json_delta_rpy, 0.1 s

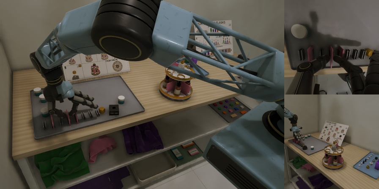R 727 422 54, -1 -13 -99, -18 -97 14, 8, tips 0 -17 176, 30 122 159, 0 15 178, -30 125 157. Camera 40 601 684, 60 -53 -60, -60 -79 10

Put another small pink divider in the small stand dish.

{"arm": {"grip": 0.00, "thumb": {"thumb_x": 0.0, "thumb_y": 4.0, "thumb_z": 0.0}, "middle": {"middle_x": 0.0, "middle_y": -4.0, "middle_z": 0.0}}}
